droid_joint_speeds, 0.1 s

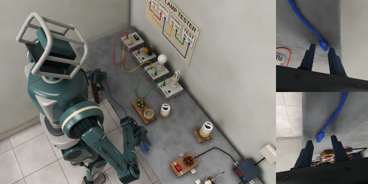R joints 22 50 -70 116 5 -104 -52, 336 -325 24, 30 -60 -74, 90 43 1, 40. L joints -1 29 -42 115 -21 -107 -75, 329 277 23, 29 61 -74, -91 42 -2, 29. Torso joints 481. Base. Camera -36 -734 1459, 31 44 -84, 86 -51 4

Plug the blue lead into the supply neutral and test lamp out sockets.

[-0.02, -0.03, -0.02, -0.08, -0.03, 0.05, 0.02, 0.73, -0.01, -0.01, -0.01, -0.08, 0.00, 0.07, 0.04, 0.74, 0.000, 0.000, 0.000, 0.00]
